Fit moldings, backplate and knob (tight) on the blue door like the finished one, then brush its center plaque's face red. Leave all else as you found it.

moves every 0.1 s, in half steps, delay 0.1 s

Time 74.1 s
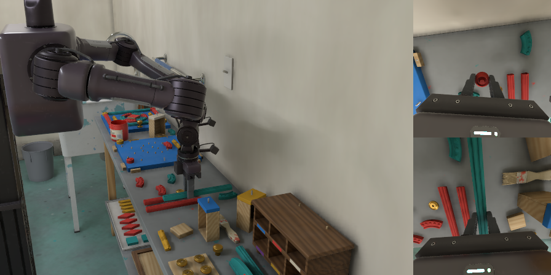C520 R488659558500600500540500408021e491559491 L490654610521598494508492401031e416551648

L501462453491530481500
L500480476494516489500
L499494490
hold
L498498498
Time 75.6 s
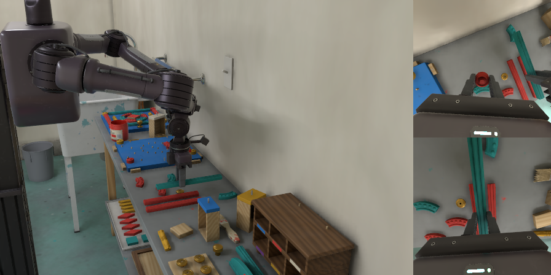C520 R477659583500600500540500408021e479559516 L479647627530594484489487401031e401550676

B499559500
B500562499
B500563499
B500563499
B500562499
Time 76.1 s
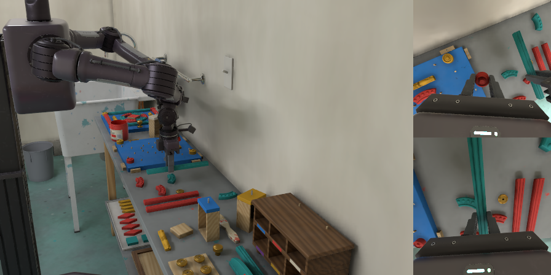C520 R463659614500600500539500408021e465559547 L465647658530594484489487402031e388550707

B500560499
B499557500
L497498496 B499554500
B500550499
B500544499
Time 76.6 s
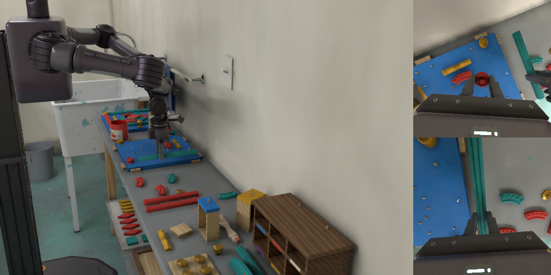C520 R452659640500600500539500408021e455559570 L454647684530594484488487402031e377550730

B500538499
B500531500
B500524500
B500516500
B500509500
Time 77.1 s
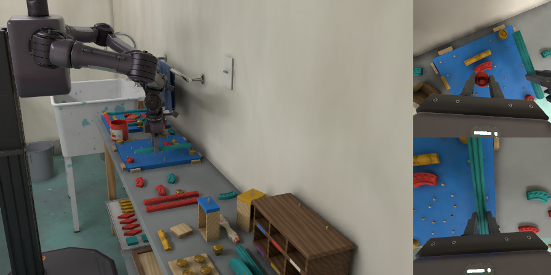C520 R444659657500600500539500408021e446559589 L447647701530594484488487402031e369550750

hold
hold
hold
hold
hold
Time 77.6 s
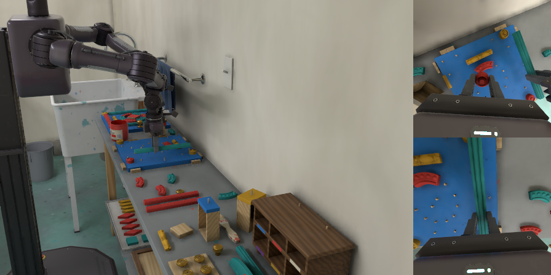C520 R444659657500600500539500408021e446559590 L447647701530594484488487402031e369550751

hold
hold
hold
hold
hold
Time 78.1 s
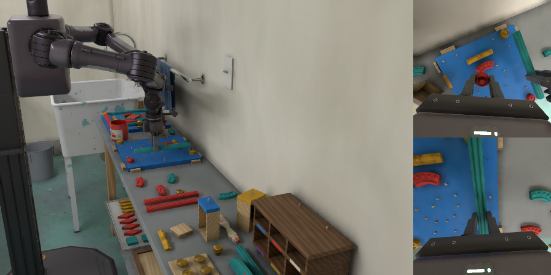C520 R444659657500600500539500408021e446559590 L447647702530594484488487402031e369550751

R496504503
R495512507500498500500
R493514509
R493512507
R496514503
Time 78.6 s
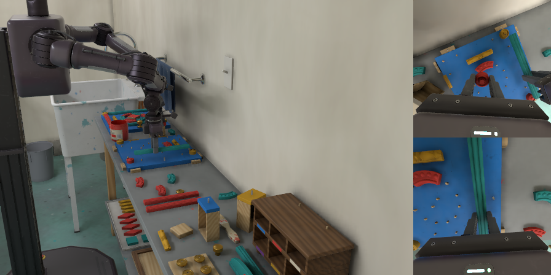C520 R443662659500600500540500408021e446561593 L447647702530594484488487402031e369550751

R498518500
R498522498
R500526498
R500524498
R498518498
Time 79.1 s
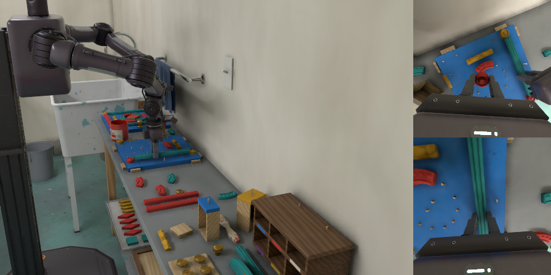C520 R443669659500600500540500408021e445564594 L447647702530594484488487402031e369550751

R497510496
hold
hold
R500498498
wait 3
R498498498500500500510
R498498498500500500506
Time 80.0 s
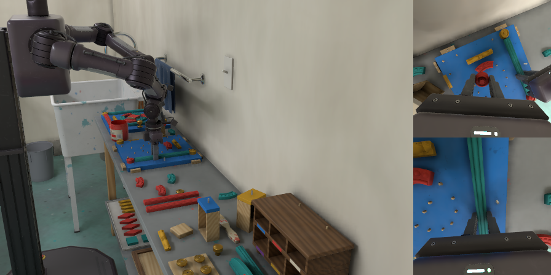C520 R443670659500600500540500408021e444565594 L446647702530594484488487402031e369550751

hold
hold
R500486498
R499458496
R504430483500500500506
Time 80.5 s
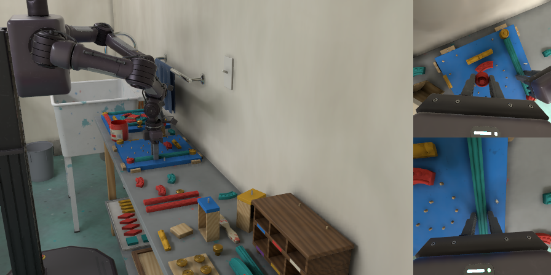C520 R443666659500600500540500408027e445563593 L447647702530594484488487402031e369550751

R512416456
R522426428e511452424
R530464401e502466405
R533498384e491484398
R537514379e481496398
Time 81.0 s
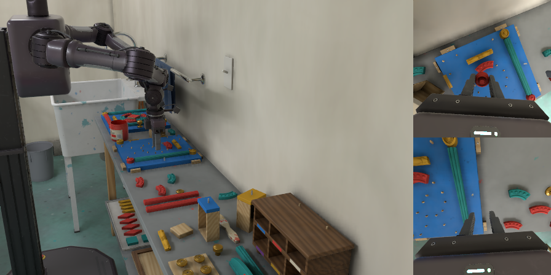C520 R450652638500600500540500408033e446554570 L446647701530594484488487402031e369550751

R537518381e473496403
R535518382e468494410
R535516384e466490418
R535518384e462490425
R535518384e462494437
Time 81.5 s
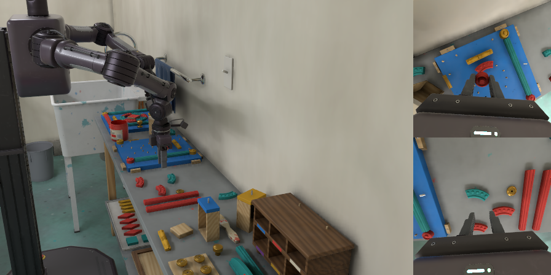C520 R460657605500600500540500408033e437552545 L447647701530594484488487402031e369550751

R535516384e461494443
R535516382
R535518384
R531516394
R526510415
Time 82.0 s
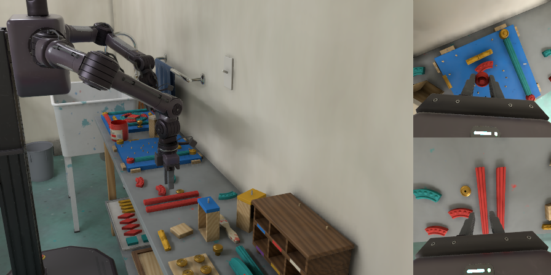C520 R470662576500600500540500408033e427551533 L447647701530594484488487402031e369550751

R516506443
R506502475
hold
hold
hold
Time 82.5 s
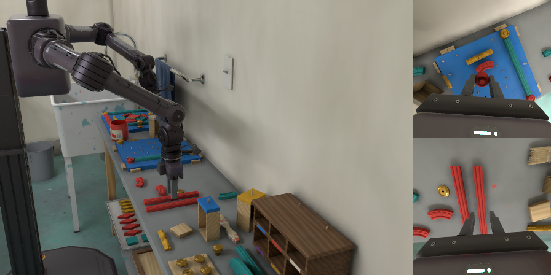C520 R473664566500600500540500408033e424551530 L447647701530594484488487402031e369550751

hold
hold
R496496503
R495496505
hold
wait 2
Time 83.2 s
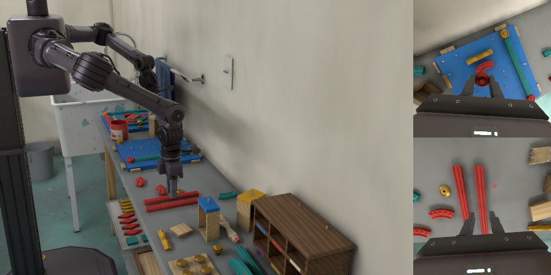C520 R473663566500600500540500408033e424551530 L447647701530594484488487402031e369550751

B500496500
B500486501
B500472501
B500462501
B500459501
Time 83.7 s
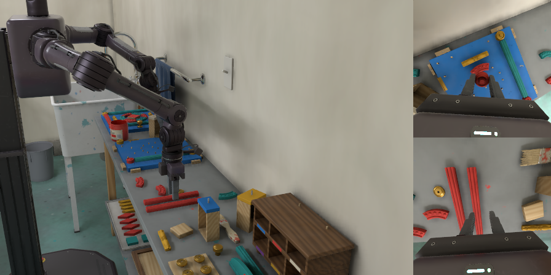C520 R477663558500600499540499409033e428551520 L450647693530594484488487402031e373550741

B500464501
B500475501
B500490501
hold
hold
